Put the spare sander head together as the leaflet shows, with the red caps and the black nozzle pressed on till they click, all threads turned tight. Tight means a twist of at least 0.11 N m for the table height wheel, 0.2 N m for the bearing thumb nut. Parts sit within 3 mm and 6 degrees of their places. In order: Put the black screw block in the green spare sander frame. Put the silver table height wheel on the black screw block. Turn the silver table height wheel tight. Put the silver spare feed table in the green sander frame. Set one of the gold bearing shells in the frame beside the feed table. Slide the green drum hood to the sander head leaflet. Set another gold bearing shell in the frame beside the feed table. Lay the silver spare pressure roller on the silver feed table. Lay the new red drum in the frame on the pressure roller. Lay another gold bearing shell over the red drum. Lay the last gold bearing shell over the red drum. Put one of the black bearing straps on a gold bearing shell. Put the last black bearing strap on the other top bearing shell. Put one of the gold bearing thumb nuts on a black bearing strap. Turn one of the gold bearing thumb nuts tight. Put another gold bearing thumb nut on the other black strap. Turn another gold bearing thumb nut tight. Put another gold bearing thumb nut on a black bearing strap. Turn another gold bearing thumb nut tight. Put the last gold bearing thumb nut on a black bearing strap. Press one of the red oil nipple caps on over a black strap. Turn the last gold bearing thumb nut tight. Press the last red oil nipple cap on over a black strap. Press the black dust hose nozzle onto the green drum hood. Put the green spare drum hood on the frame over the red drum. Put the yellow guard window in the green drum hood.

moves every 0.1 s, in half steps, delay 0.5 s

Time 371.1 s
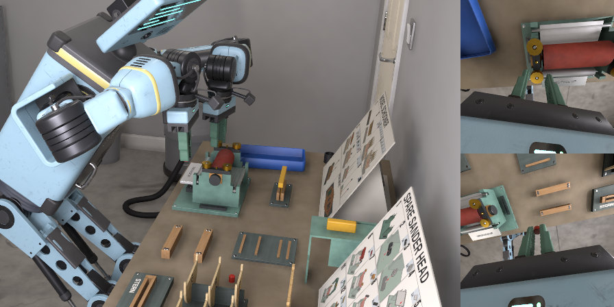C522 R480635579507600499482501402012e428599523 L498655655499600500485500401033e509606730

L500500500500386500500e494476500
L502500500500386500500
L500500500500384502500
L500500500500384502500e492474501
L502500500502386500500
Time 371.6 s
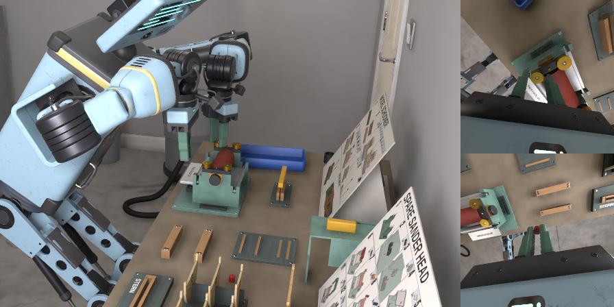C522 R480635579507600499482501402012e428599523 L498655655500600500573500432033e509602730

L500500500502386500500
L500500500500384500500
L500500502500384500500
L500498500500386500500e488468499
L500500500500386500500
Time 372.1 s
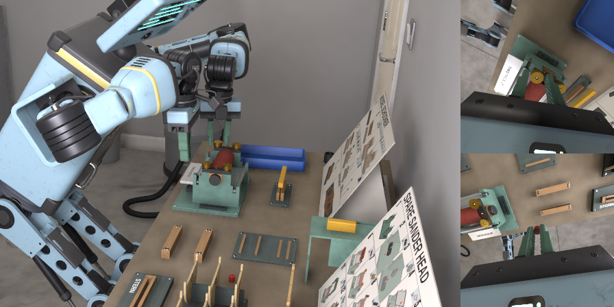C522 R480635579507600499482501402012e428600523 L498655655499600500595500533033e507595730

L500500500502404500467
L500500500502448500500
hold
hold
hold
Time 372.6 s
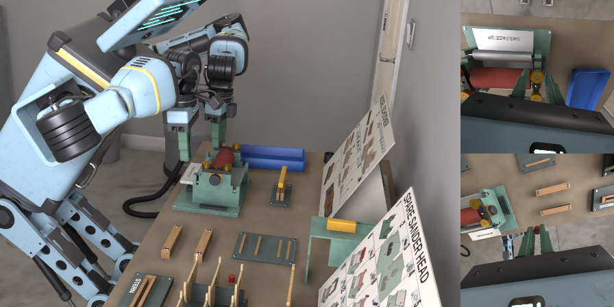C522 R480635579507600499482501402012e428599523 L498655655500600500515500599033e504588730

hold
L500500500500532500500
L500500500498564500500
L500500500498578500500
L500500500500578500500e506516504
L500500500500578500500
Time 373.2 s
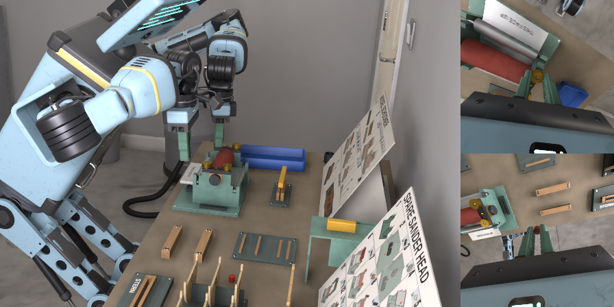C522 R480635579507600499482501402012e428599523 L498655655499600500493500600024e503587729

L500500500498578500500
L500500500498578500500
L500500502500578500500e504512502
L500498502500578500500
L500498502500578500500
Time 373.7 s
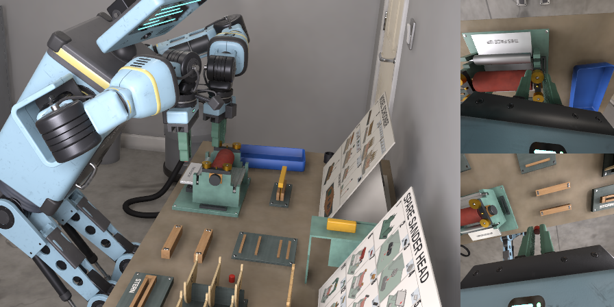C522 R480635579507600499482501402012e428600523 L498655655500600500557500582024e505592730

L502498502500578500500
L502498502500578500500
L502498502500578500500e504514502
L502498502500576500500
L502498502500576500500
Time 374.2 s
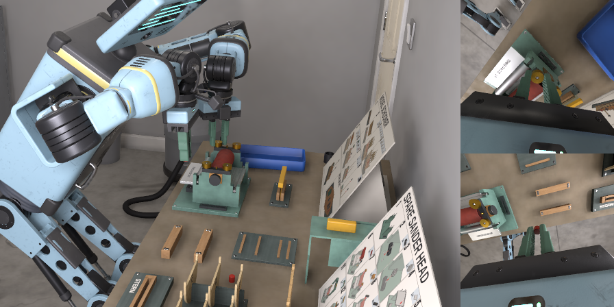C522 R480635579507600499482501402012e428600523 L498655654500600500597500522024e507596730

L502498502500578500500e502508502
L502498502500578500500
L504498502500578500500
L504498502500578500500
L504498502500578500500
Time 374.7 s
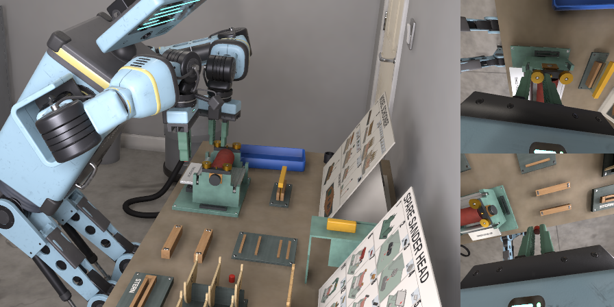C522 R480635579507600499482501402012e428599523 L498655654500600500587500451024e508601730

L504498500500576500500e502508500
L504498500500576498500
L504498500498578498500
L504498500498580500500
L504498500500580500500
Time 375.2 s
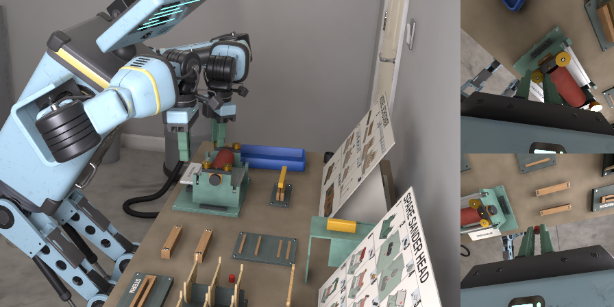C522 R480635579507600499482501402012e428599523 L498655655499600500531500405024e509605730

L500498500500576500500e500504498
L498498500500558500500
L500498502500536500500
L500498502500528500500
L500500500500500500500
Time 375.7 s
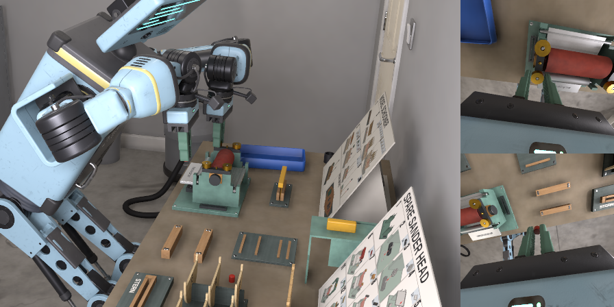C522 R480635579507600499482501402012e428599523 L499655655499600500460500408024e510608729

hold
hold
hold
hold
L500500500500500500500
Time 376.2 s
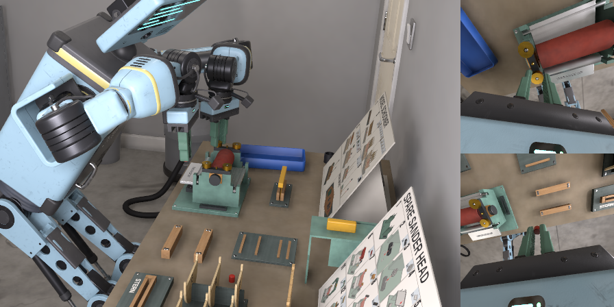C522 R480635579507600499482501402012e428599523 L498655655499600500434500425023e510609729

L500500500500510500500
L500500500500520500500
L500500500500516500500
L500500500500508500500
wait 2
L500500500500504500514
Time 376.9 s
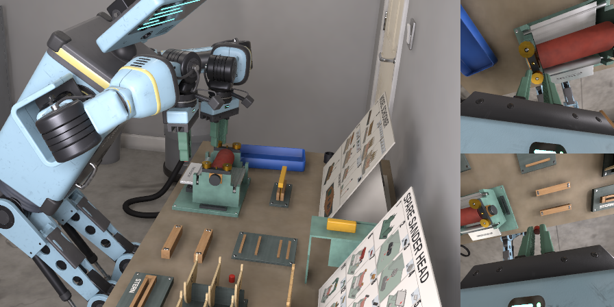C522 R480635579507600499482501402012e428599523 L498655654499600500431500427022e510609729

L500500500500504500510
L500500500500502500500
hold
hold
hold
R516508529500494500500 L500472502
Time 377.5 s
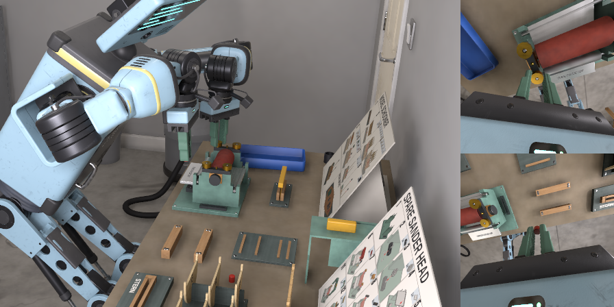C522 R480635579507600499482501402012e428599523 L498655654499600500429500430032e510609729

R533518562500488500500 L501446510
R547526589500482500500 L507438546500494500500
R556532602500478500500e598476557 L510446583500488500500e486470581
R556534606500478500500e597480563 L514454607500484500500
R551534596502480498500e587492564 L513464615500484500500e464478615
R538534573502484500500e566502551 L513470617500484500500e453478620
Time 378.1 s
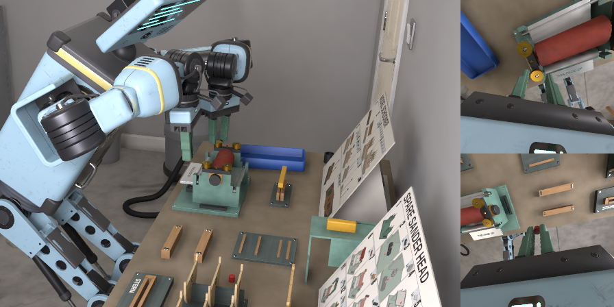C522 R483637586506600499486500401012e434598526 L498649655499600500429500430032e510606730

R526530550502488500500 L513472617500486500500e446488612
R514526527502492498500 L513478619502486500500
R505524508 L515482617502484500500
R500514500500500500500 L514488609500486500500
L511494595500488500500e441518573
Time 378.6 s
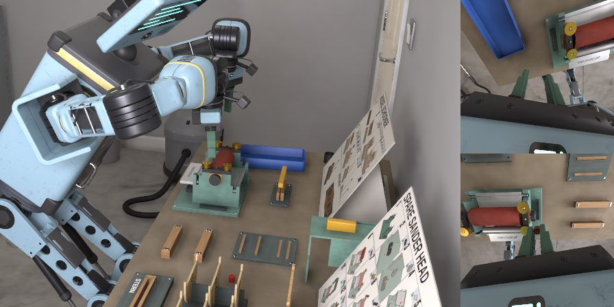C522 R496646611506600500505500400012e458594542 L501638683500600499439499421032e501600757

L509504574502490500500
L506510550502494500500
L504510524
L503504508502498500500
L500500500
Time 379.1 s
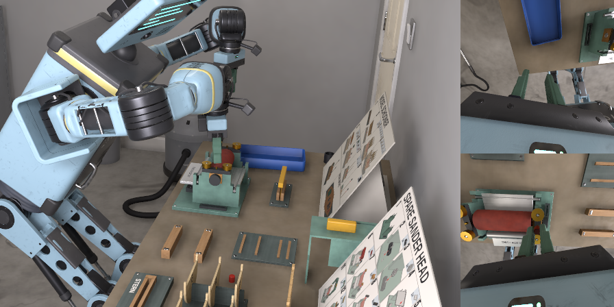C522 R498650614506600501508501400012e462596544 L504633713500600499450499414032e485604783

hold
R500502500
R500506500
R498510500
R498510500
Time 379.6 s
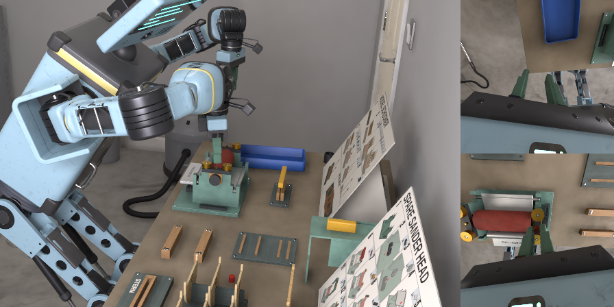C522 R498650614506600501508501400012e462596544 L505635720500600500453500412032e481606787

R500512500
R500512500
R500510500
R500510500
R500512500
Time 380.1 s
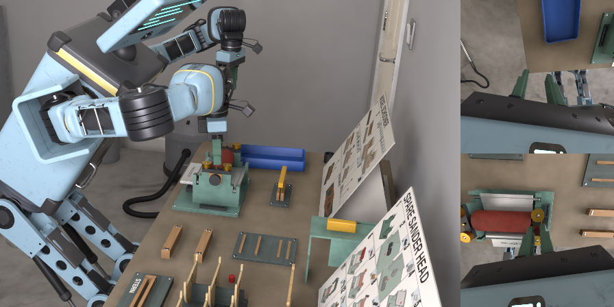C522 R498652614506600501508501400012e462597544 L505635720500600500453500412032e481606787

R500512500
R502512502
hold
hold
R502502500
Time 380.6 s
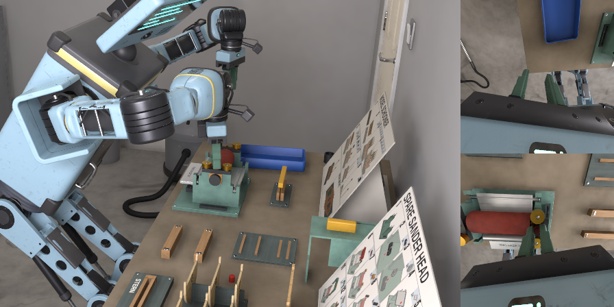C522 R498655614507600501508500400012e462598544 L505635720500600500453500412032e481606787

hold
hold
hold
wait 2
R502498502
R502496502
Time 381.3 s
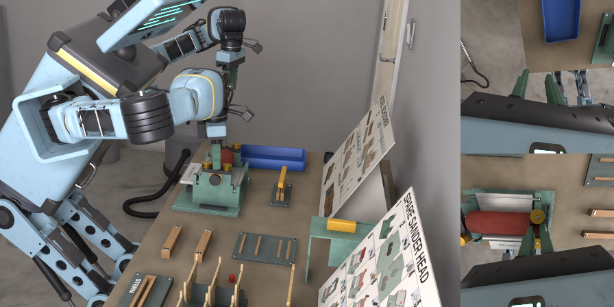C522 R498655614506600501508500400012e462598544 L505635720500600500453500412032e481606787

R502494502
hold
hold
R500500500500500500500
hold
hold
hold
R500500500500500500515
R500500500500500500505
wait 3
